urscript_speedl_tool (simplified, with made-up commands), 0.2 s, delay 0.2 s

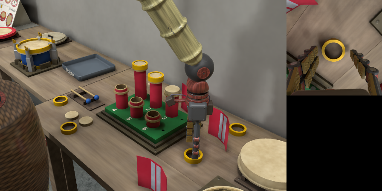R 148 677 854, 0 100 0, -6 0 -100, 75. Base. Camera 732, -1 50 87, 100 2 0

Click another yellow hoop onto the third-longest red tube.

speedl(in_tool([-0.003, -0.011, 0.001, 0.00, 0.00, 0.00]), a=5)
rq_move(111)
set_base([0.000, 0.000, 0.00])
